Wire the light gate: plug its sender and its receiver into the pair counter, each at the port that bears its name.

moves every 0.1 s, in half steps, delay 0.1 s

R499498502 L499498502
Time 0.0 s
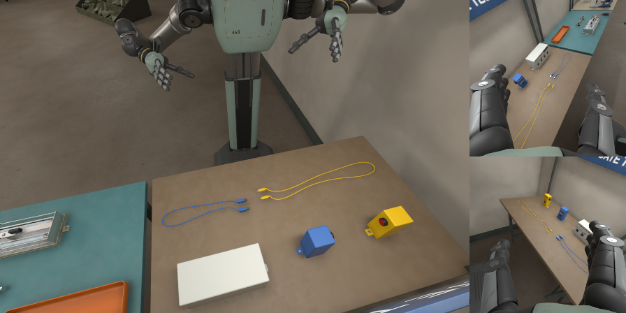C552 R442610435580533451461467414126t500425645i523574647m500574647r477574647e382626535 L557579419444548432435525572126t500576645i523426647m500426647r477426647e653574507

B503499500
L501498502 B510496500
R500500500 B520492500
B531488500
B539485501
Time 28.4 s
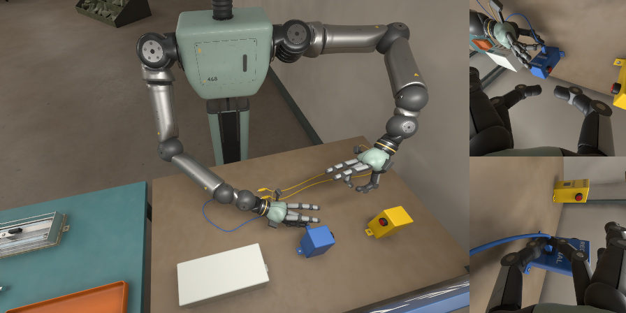C552 R555693323592529475528404495000t500489645i523592637m500507647r477592638e429659387 L590656337450571450585550486018t500519629i523397629m500483631r477397629e633586447

hold
R500494494497502510500 L498498501
R500494494494500521500
R498496493498500506500
R496500493503502484500
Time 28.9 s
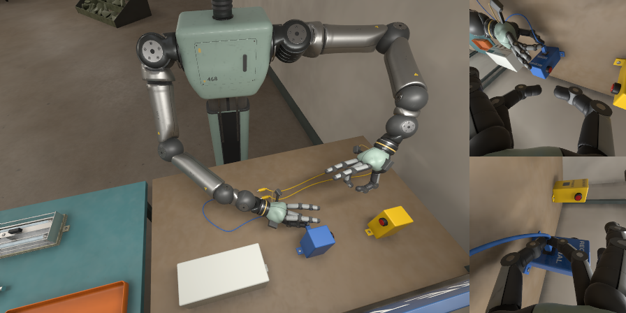C552 R555693323592531475531405496000t500489645i523592637m500506647r477592638e429659387 L590655337450571450585550486018t500519629i523397629m500483631r477397629e633585447

R496500493503504482500
hold
R498496493499500502500
R498496493498500508500
R498498493493502508500
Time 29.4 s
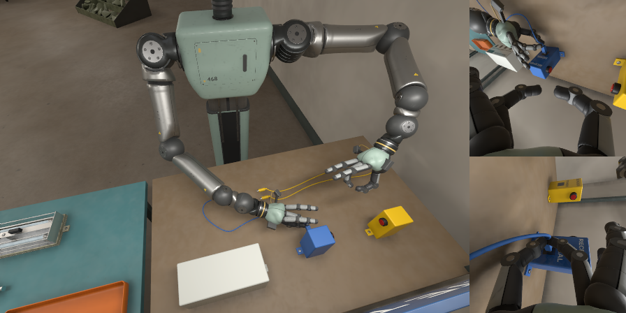C552 R555693323594524475524403494000t500489645i523592637m500506647r477592638e430659389 L590655337450571450585550486018t500519629i523397629m500483631r477397629e633585447

R498500493492502506500
hold
hold
R497498489
R498498485
R499496483498502499500
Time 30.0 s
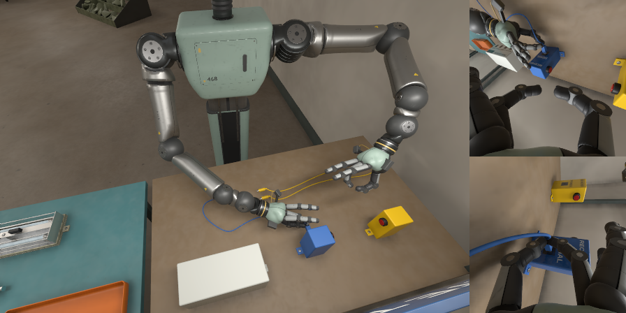C552 R555693323593527474527404497000t500489645i523592637m500507647r477592638e429659388 L590655337450571450585550486018t500519629i523397629m500483631r477397629e633586447

R497496480
R498496479
R499496477
R499496475
R500494473
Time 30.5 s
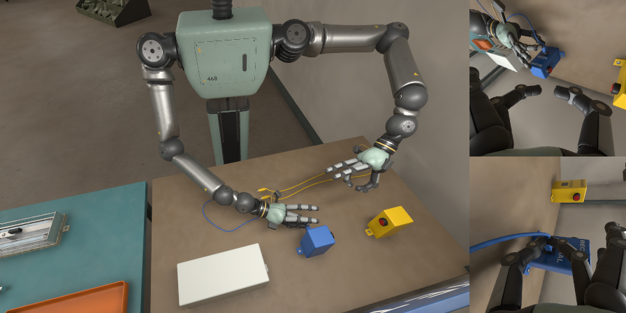C552 R555693323593527475527404498000t500489645i523592637m500506647r477592638e430658387 L590655337450571450585550486018t500519629i523397629m500483631r477397629e633586447

R500494473
hold
hold
R500494471
hold
R498494470
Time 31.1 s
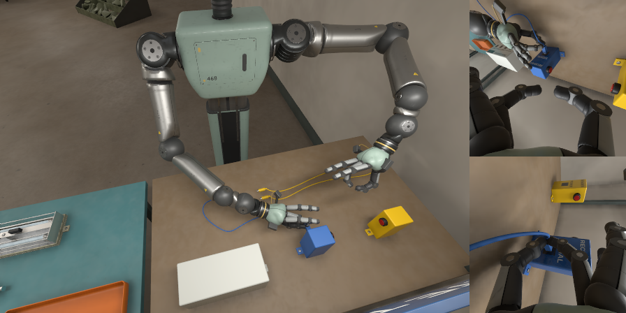C552 R555693322593527475527404497000t500489645i523592637m500506647r477592638e431658387 L590655337450571450585550486018t500519629i523397629m500483631r477397629e633586447

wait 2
R499494481
R497494491
R498494493
R498494493
R499492489
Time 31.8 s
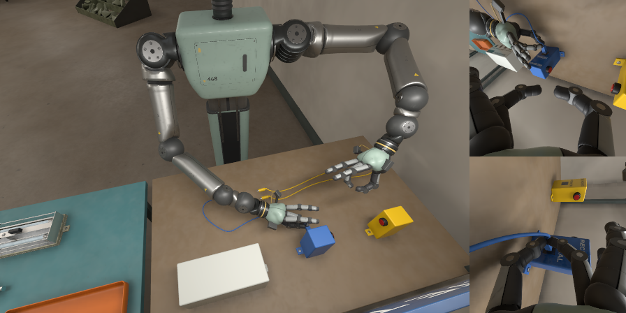C552 R555693322593527474527404497000t500489645i523592637m500506647r477592638e430659388 L590656337450571450585550486018t500519629i523397629m500483631r477397629e633586446

R498492485
R500494479
R499494475
R500494473
R501494469
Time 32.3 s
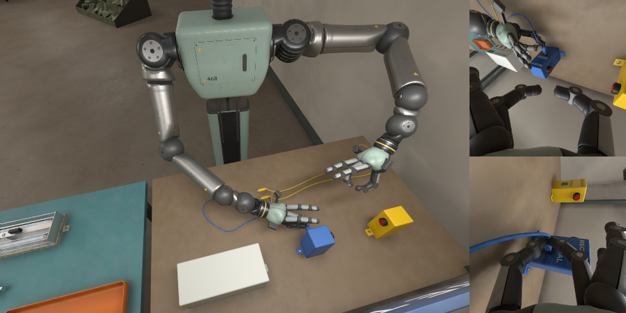C552 R555693322593527475527404497000t500489645i523592637m500506647r477592638e430658387 L590655337450571450585550486018t500519629i523397629m500483631r477397629e633586447

hold
hold
hold
hold
R501496484
R499496489
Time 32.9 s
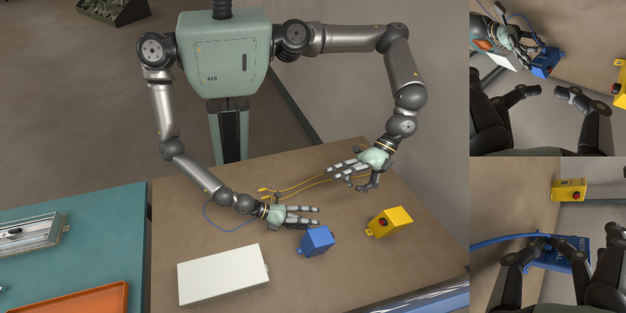C552 R555693321593527475527404497000t500489645i523592637m500506647r477592638e431658386 L590655337450571450585550486018t500519629i523397629m500483631r477397629e633586447

R499498498
R496498505
R496498505e496500499
R499498504
hold
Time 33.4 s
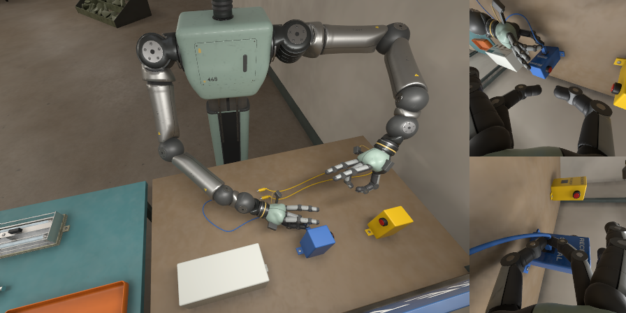C552 R555693322593527473527404498000t500490645i523592637m500506647r477592638e429659388 L590656336450571451585550486018t500519629i523397629m500483631r477397629e633586447

Ri500499501
Ri500498502r500498501
Ri500496503r500495503
Ri500494503r500495503
R498498506i500495503r500495503
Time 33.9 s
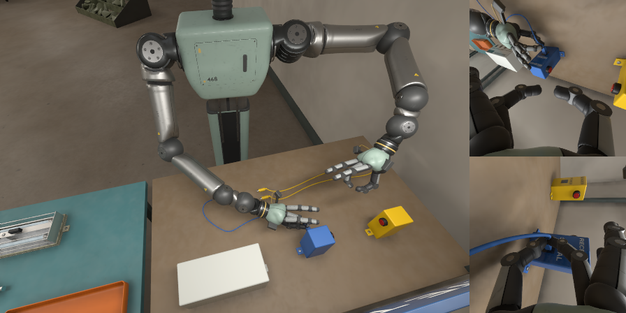C552 R555693322593527473527404498000t500490645i523590639m500506647r477590639e429659388 L590656337450571450585550486018t500519629i523397629m500483631r477397629e633585447

hold
hold
R498498506499500504500r500500501
R498498506497500510500t500502499i500504497m500495497r500505497
R498498506497498518500t500496499i500512492m500504498r500512492
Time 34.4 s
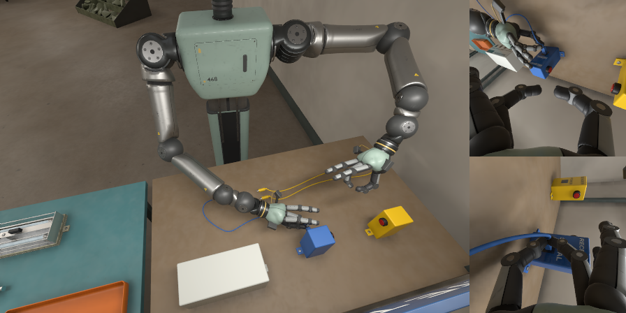C552 R555693322592527473528404498000t500490645i523585641m500506647r477586641e429659388 L590656337450571450585550486018t500519629i523397629m500483631r477397629e633585447

R496496507495498524500t500492500i500513491m500509499r500512492
R486488512495500525500t500491500i500511492m500510499r500512491
R472476517493500525500t500494501i500508494m500509500r500507494
R464464529492500527500m500504500
R465452540492498527500
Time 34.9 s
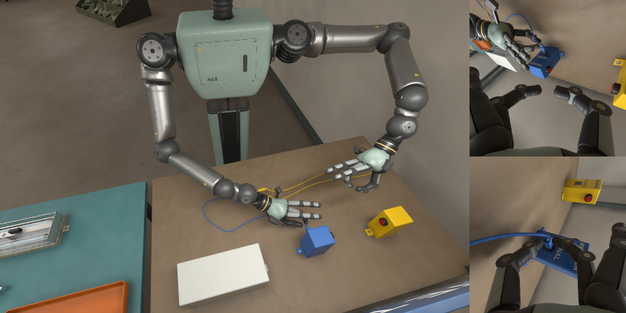C552 R552691324585544471547412502015t500483645i523600631m500516646r477600631e425657385 L590656337450571450585550486018t500519629i523397629m500483631r477397629e633585447

R465450546492494527500m500499500r500503497
R462458545489488524500
R460472536485480521500
R460488522485472516500r500504496
R458496515485468516500
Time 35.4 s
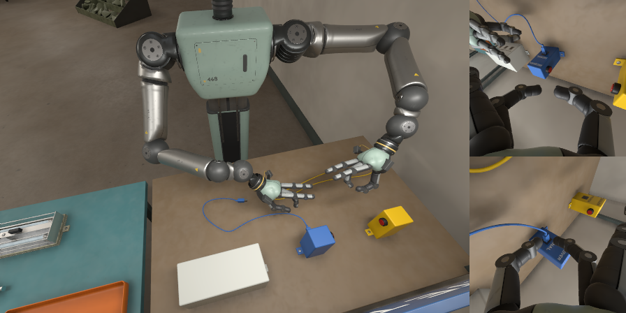C552 R543681335576559472564424513017t500482645i523603629m500517646r477600632e417653381 L590656337450571450585550486018t500519629i523397629m500483631r477397629e633585447

R454498515485468514500r500503498
R447498518483468514500
R444498519483468514500
R447498518485468516500
R452498515485468516500
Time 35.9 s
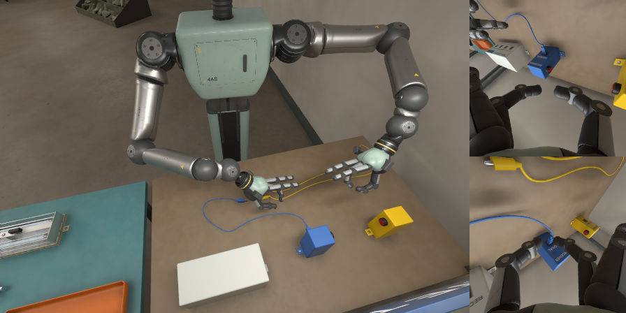C552 R530681340573567484565440546017t500482645i523603629m500516646r477602630e407646375 L590656337450571450585550486018t500519629i523397629m500483631r477397629e633585447

R454496514483468514500
R452498515483468514500
R449498516485468514500
R445496515485468516500
R445496517485470516500
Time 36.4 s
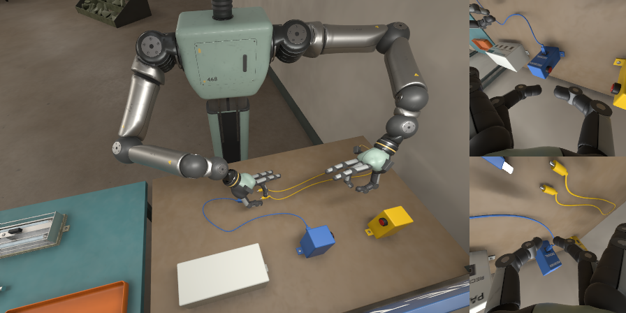C552 R517681344565575494555458572017t500482645i523603629m500516646r477602629e400638371 L590656337450571450585550486018t500519629i523397629m500483631r477397629e633585447

R447496518483470514500
R445498517483468514500
R445498517485468514500
R449498518485470514500e479462485
R454502515483470514500e479452481
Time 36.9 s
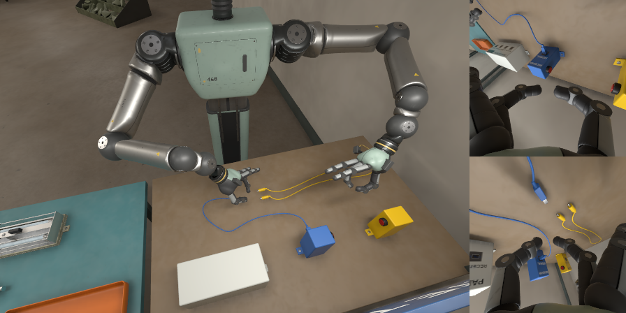C552 R502680348555584500535477591017t500482645i523603629m500516646r477602629e393630369 L590656337450571450585550486018t500519629i523397629m500483631r477397629e633585447

R458506517483468514500e484458483
R462514516485470514500e491466487
R466538517485472514500e494480492
R472558519488476513500e498500501
R482554518491482508500e503512505
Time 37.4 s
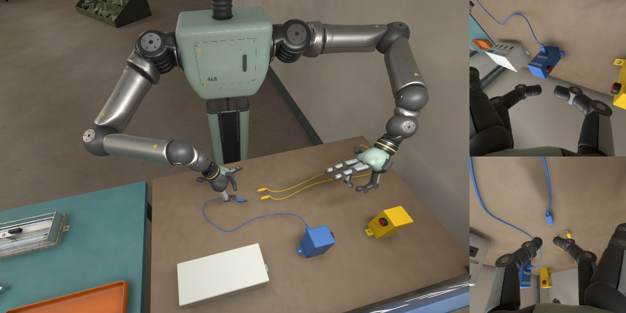C552 R492683352544590500513493599017t500482645i523603629m500516646r477602629e388621365 L590655337450571450585550486018t500519629i523397629m500483631r477397629e633585447

R493536510494488505500
R496518505
hold
hold
hold
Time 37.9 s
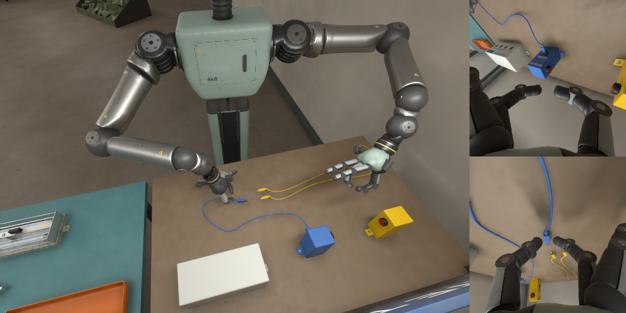C552 R489694355539592500501500600017t500482645i523603629m500516646r477602629e388623366 L590656337450571450585550486018t500519629i523397629m500483631r477397629e633585447

hold
hold
R498498499
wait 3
R504510499498498499500
R511520497
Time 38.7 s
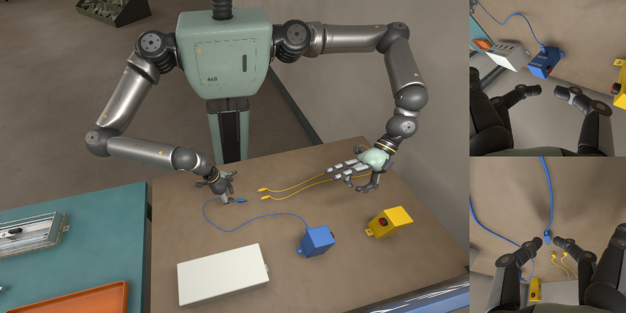C552 R489694354539592500500500600017t500482645i523603629m500516646r477602629e388623366 L590656337450571450585550486018t500519629i523397629m500483631r477397629e633585447

R515528498500498500500
R515532498
R511530499500498500500
R504522501
R499512502
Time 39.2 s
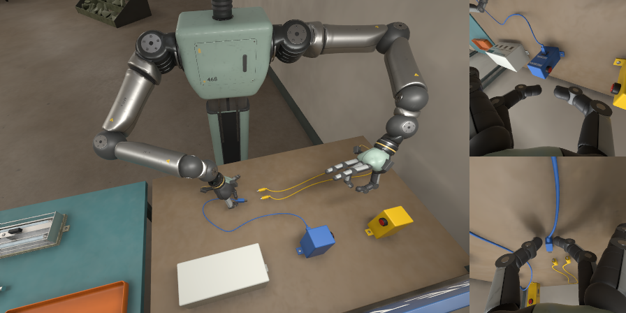C552 R493702353539592501498500600017t500482645i523603629m500516646r477602629e392627366 L590656337450571450585550486018t500519629i523397629m500483631r477397629e633585447

R498504501
hold
Rt500499500
Rt500501500m500499500
R497502503t500504500m500496500
hold
Rt500504500m500496500
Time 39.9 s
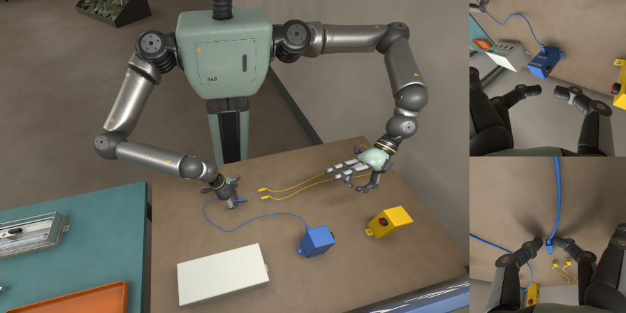C552 R493703353539592500498500600015t500483645i523603629m500515646r477602629e393627367 L590656337450571450585550486018t500519629i523397629m500483631r477397629e633585447

Rt500505500m500496500
Rm500496500
Rt500505500m500496500
Rt500505500m500496500
Rt500505500m500495500
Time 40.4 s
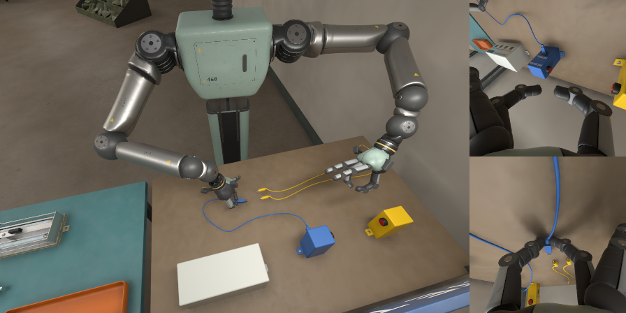C552 R493703353539592500498501600005t500487645i523603629m500510646r477602629e393627367 L590656337450571450585550486018t500519629i523397629m500483631r477397629e633585447

Rt500503499m500496499
Rt500508497i500498502m500488495r500496503
Rt500513494i500494505m500481491r500494505
R499500504t500515493i500492506m500480489r500494505
R497494503t500513495i500493506m500483492r500494505
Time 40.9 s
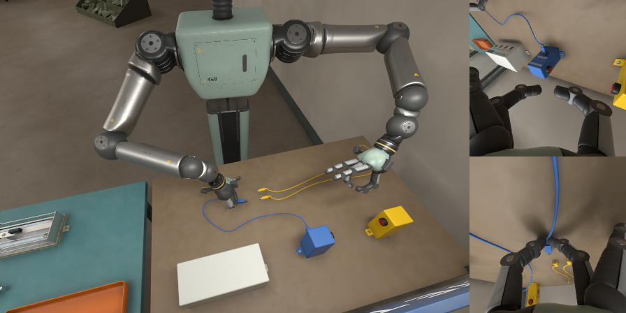C552 R493703353539592500498501600001t500489645i523599632m500507647r477598632e392627367 L590656337450571450585550486018t500519629i523397629m500483631r477397629e633585447

R497484503t500508497i500494505m500490495r500494505
R496466501t500506498i500494504m500492497r500493505
R496454501i500498501
R495458503m500491496
R495468503r500497502
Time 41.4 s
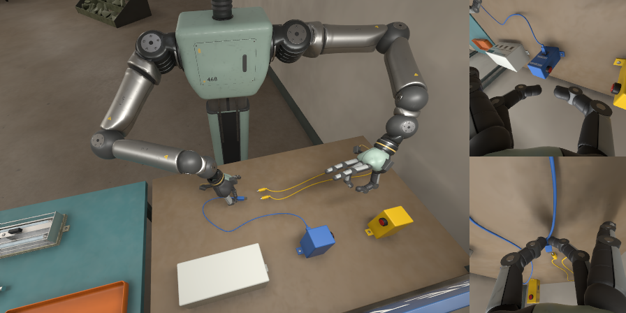C552 R492695353539592500498500600001t500489645i523588641m500508647r477590639e392625365 L590655337450571450585550486018t500519629i523397629m500483631r477397629e633585447

R496484501i500504497r500496502
R498494499
hold
Rr500497501
hold
R498494499502502499500
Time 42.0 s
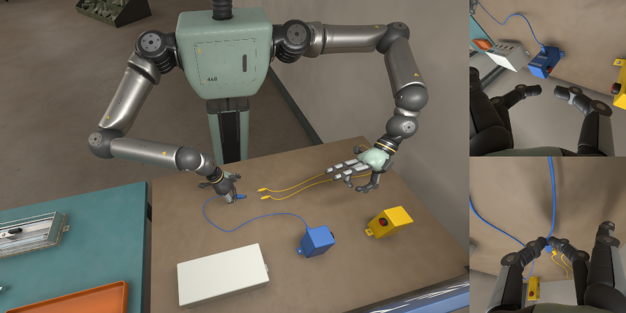C552 R492692353539592501498500600001t500489645i523588641m500508647r477584642e392623364 L590656337450571450585550486018t500519629i523397629m500483631r477397629e633585447

R499490498506506495500
R498484491514512489500
R498480487519516485500
R497476482522520482500
R497474482524522482500
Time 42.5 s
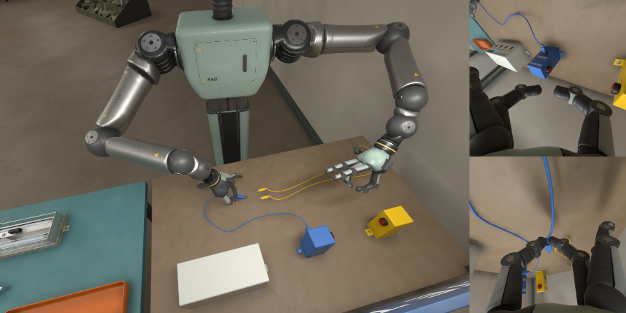C552 R492689351545589506506491599001t500489645i523588641m500508647r477583642e389622366 L590656337450571450585550486018t500519629i523397629m500483631r477397629e633585447

R499474481527522481500
R497476480527522481500
R497482480525522480500
R497486480525522480500
R499490483525522480500
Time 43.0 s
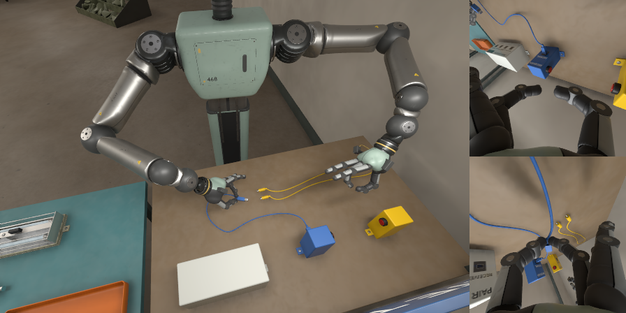C552 R492683345564575515523463590001t500489645i523588641m500508647r477583642e382624371 L590656337450571450585550486018t500519629i523397629m500483631r477397629e633585447

R498494487525522480500
R497498489525522480500
R497500489525522480500
R499500489525522480500
R497502489527524481500
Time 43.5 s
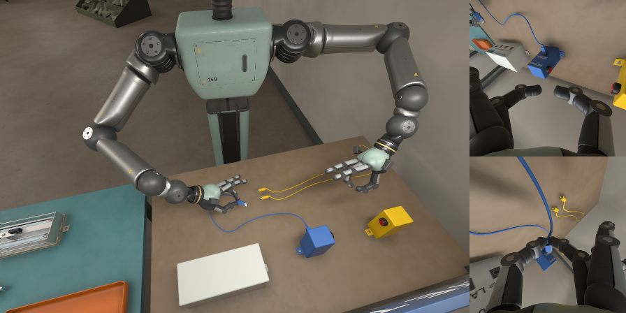C552 R493681341580558516531438572001t500489645i523588641m500508647r477583642e379628377 L590656337450571450585550486018t500519629i523397629m500483631r477397629e633585447

R497502491524522482500
R497502489524522482500
R499504489525522480500
R499506489525522480500
R499506489525522480500r500501500
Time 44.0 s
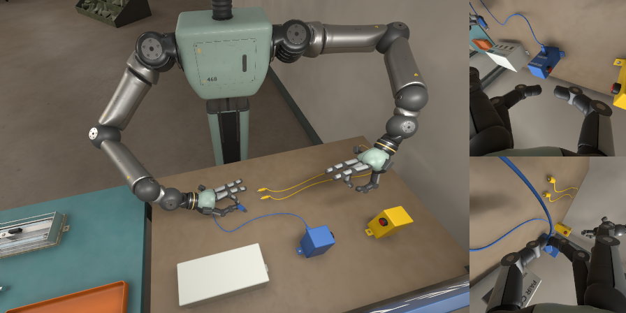C552 R493682338591540510531418548001t500489645i523588641m500508647r477583642e377635385 L590656337450571450585550486018t500519629i523397629m500483631r477397629e633585447

R498506491525522480500
R498506491525522480500
R498508491527524481500
R500506492524522482500
R500508492524522482500
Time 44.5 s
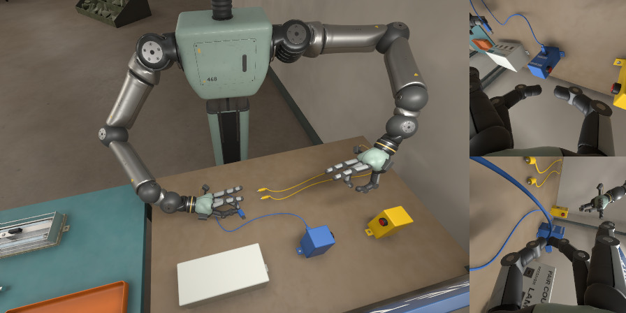C552 R493684334598522498522405520001t500489645i523588641m500508647r477584642e377643394 L590656337450571450585550486018t500519629i523397629m500483631r477397629e633585447

R501514484525522480500
R502520473525522480500
R503524468524522482500
R505528468522520483500
R503522476514514489500
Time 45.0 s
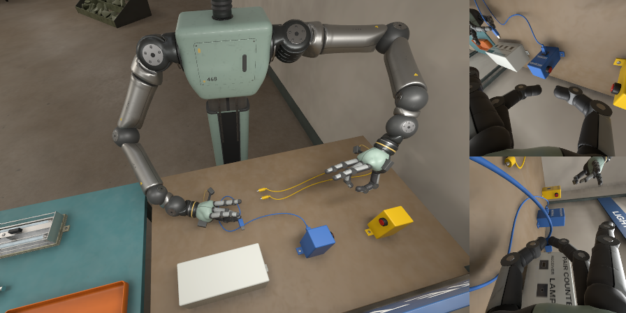C552 R494689327598507481506400495001t500489645i523588641m500508647r477584642e383652401 L590656337450571450585550486018t500519629i523397629m500483631r477397629e633585447

R502514488508508494500
R500504494505504497500
R498500499
R498498501500502500500
hold
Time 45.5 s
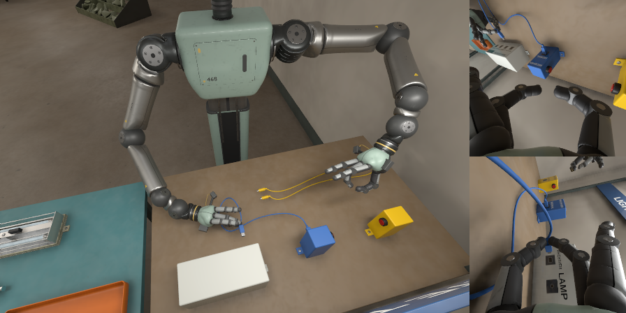C552 R494691324597504476501401488001t500489645i523588641m500508647r477584642e387655402 L590656337450571450585550486018t500519629i523397629m500483631r477397629e633585447

hold
R498500491
R500502479498498499500
R502504465498498501500
R503504455498498501500
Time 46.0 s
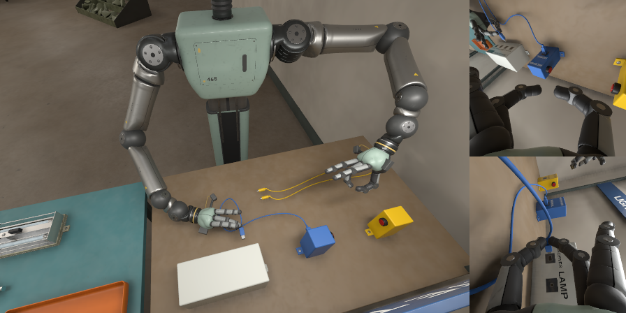C552 R494692321597504476501401489001t500489645i523588641m500508647r477584642e389655401 L590655337450571450585550486018t500519629i523397629m500483631r477397629e633585447

R503504461
R500502473498500501500
hold
R498498499
hold
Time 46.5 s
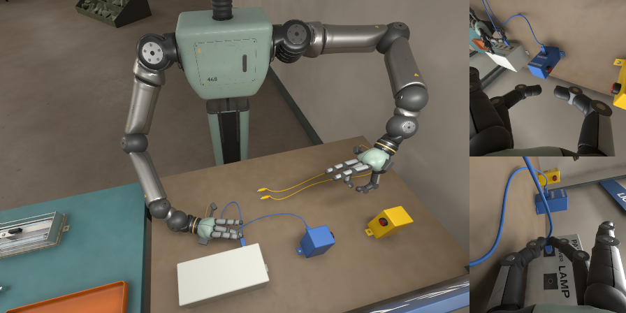C552 R495693313597504477502400491001t500489645i523588641m500508647r477584642e393653393 L590656337450571450585550486018t500519629i523397629m500483631r477397629e633585447

hold
R501500496500496500500
R502500492500494500500
R502500492
R500500492498498499500
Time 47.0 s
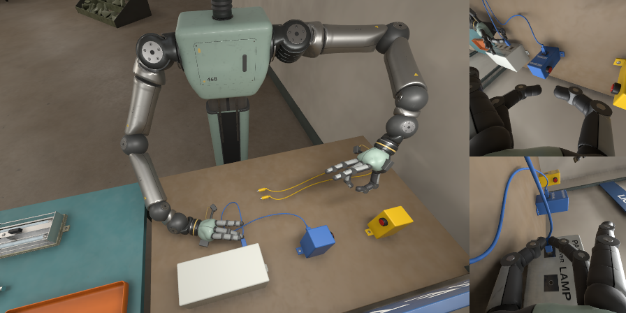C552 R496693312598505479503400491001t500489645i523588641m500508647r477584642e395652390 L590656337450571450585550486018t500519629i523397629m500483631r477397629e633585447

R500498494
R500498494500500500500
R500498492
R499498489
R499500489493500504500i500505496r500502499
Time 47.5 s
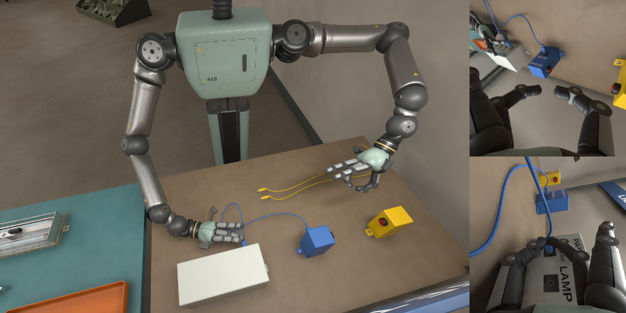C552 R496694310598504480503400491000t500489645i523588641m500507646r477584642e396652388 L590655337450571450585550486018t500519629i523397629m500483631r477397629e633585447

R499500489485500508500i500506496r500503498
R498500493i500507495r500504498
Rt500507497m500490496r500504498
Rt500508496m500489495r500502499
Rt500509496m500488494
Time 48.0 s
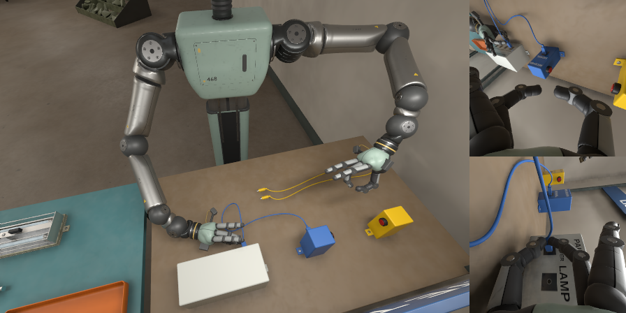C552 R496694309598507480506400497000t500489645i523592638m500508646r477589640e396651387 L590655337450571450585550486018t500519629i523397629m500483631r477397629e633585447

Rt500510496i500502498m500487494r500498501
R500496492i500501499m500485493r500497501
R501496490t500511495m500484492r500496502
R502496488t500512495i500501499m500483492r500496502
R500496485t500513494m500482491r500496502
R501496484i500501499m500481490r500496502
R501496482498502501500r500496502
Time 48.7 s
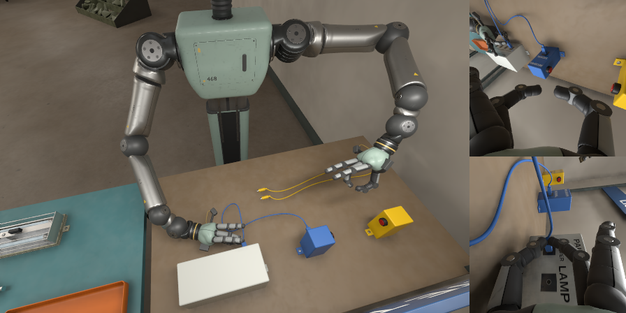C552 R496694309598506481506400497000t500490645i523588641m500507646r477583642e397650386 L590655337450571450585550486018t500519629i523397629m500483631r477397629e633586447

R500496479
R501496477t500513494i500503498r500497502
hold
hold
hold
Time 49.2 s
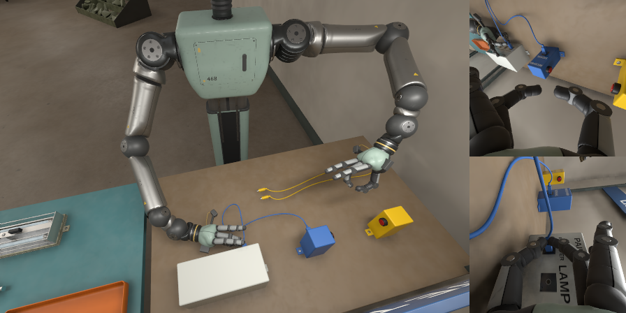C552 R497694308598507481506400498000t500490645i523585642m500507646r477579645e398650384 L590655337450571450585550486018t500519629i523397629m500483631r477397629e633586447

R499496489
R498498493
R498498499
R499498504
R499498504
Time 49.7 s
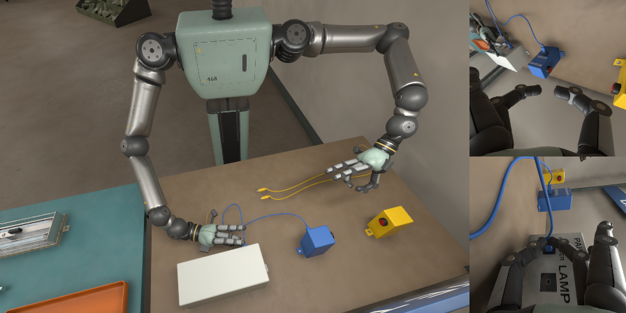C552 R497694308598507481506400498000t500490645i523585642m500508646r477578645e397650385 L590656337450571450585550486018t500519629i523397629m500483631r477397629e633586447

hold
hold
R497498503499500504500t500511495i500504497m500483492r500502499 L492502506499504498500
R497498503498500508500t500503498i500508494m500493496r500511494 L485508508499508496500
R499498502497500516500t500495500i500515489m500505500r500514492 L471516512498516491500
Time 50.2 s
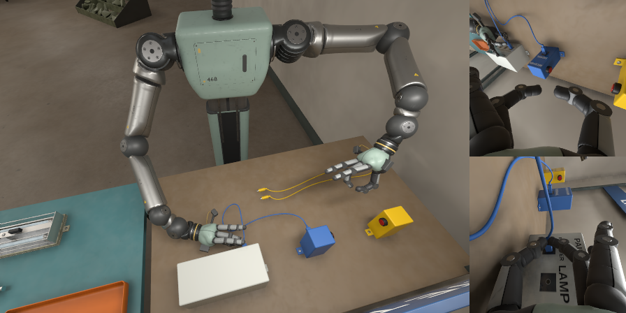C552 R497694308598508480508400499000t500490645i523585642m500507646r477579645e397650386 L590656337450571451585550485018t500519629i523397629m500483631r477397629e633585447

R497496503495500524500t500492500i500514490m500509500r500519488 L460524515499524489500
R483490508493500525500t500491501m500510501r500515489 L449530518498530487500
R469482514493500525500m500507501r500511492 L443534523498532485500
R461470526494500527500t500497500i500504496m500502500 L440534526499534483500
R459458538494500527500e433462515 L443532525499534483500
